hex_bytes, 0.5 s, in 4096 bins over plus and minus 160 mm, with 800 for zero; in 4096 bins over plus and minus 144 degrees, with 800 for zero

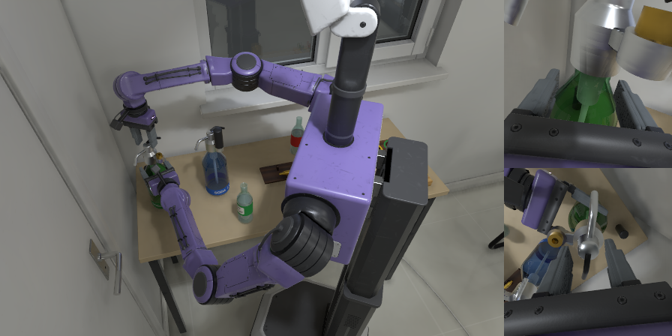R -359 767 869, -1 100 -1, -96 -1 29, 44. L -362 892 875, -53 14 84, 85 0 53, 73. Base. Camera 1075, -1 72 70, 100 2 0

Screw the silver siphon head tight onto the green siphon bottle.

8048037967FE80354388280080080080080080050A800800800
